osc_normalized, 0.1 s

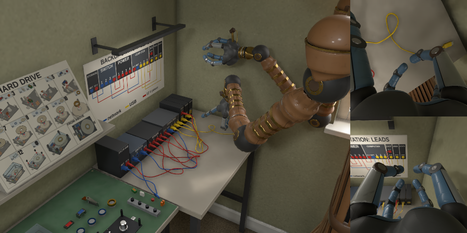R 735 -343 439, 99 -1 -14, -11 -70 -70, 42, tips 0 -31 179, 31 0 179, 0 31 179, -31 0 179. L 575 -292 62, 9 -16 -98, 4 -99 17, 15, tips 0 17 163, 144 0 160, 0 -17 163, -146 0 157. Base. Camera -12 1209 1011, 45 -74 -49, -85 -52 0

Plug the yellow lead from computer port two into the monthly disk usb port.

[0.000, 0.000, 0.000, 0.000, 0.000, 0.000, 0.57, 0.000, 0.000, 0.000, 0.000, 0.000, 0.000, 0.000, 0.000, 0.000, 0.000, 0.000, 0.000, 0.018, -0.006, -0.054, 0.053, 0.019, 0.012, 0.83, 0.000, 0.000, 0.000, 0.000, 0.000, 0.000, 0.000, 0.000, 0.000, 0.000, 0.000, 0.000, 0.000, 0.000, 0.000]
